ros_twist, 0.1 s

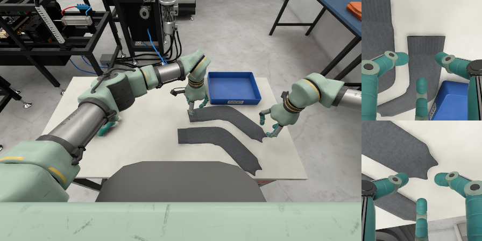R 426 -379 929, 3 3 -100, -74 -67 -4, 43, tips 0 -30 146, 26 15 146, -26 15 146. L 538 -66 929, 1 -4 -100, 77 64 -2, 44, tips 0 30 147, 26 -15 147, -26 -15 147. Base. Head 0 57. Camera 96 -3 1504, 54 0 -84, 0 -100 0

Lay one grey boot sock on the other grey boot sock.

right_twist: {linear: {x: 0.000, y: 0.004, z: -0.036}, angular: {x: 0.00, y: 0.00, z: 0.00}}
right_gripper: {position: 0.044}
right_thumb: {thumb_x: 0.000, thumb_y: 0.000, thumb_z: 0.000}
right_index: {index_x: 0.000, index_y: 0.000, index_z: 0.000}
right_middle: {middle_x: 0.000, middle_y: 0.000, middle_z: 0.000}
left_twist: {linear: {x: 0.001, y: 0.008, z: -0.034}, angular: {x: 0.00, y: 0.00, z: 0.00}}
left_gripper: {position: 0.044}
left_thumb: {thumb_x: 0.000, thumb_y: 0.000, thumb_z: 0.000}
left_index: {index_x: 0.000, index_y: 0.000, index_z: 0.000}
left_middle: {middle_x: 0.000, middle_y: 0.000, middle_z: 0.000}
cmd_vel: {linear: {x: 0.000, y: 0.000}, angular: {z: 0.00}}
head: {pan: 0.00, tilt: 0.00}
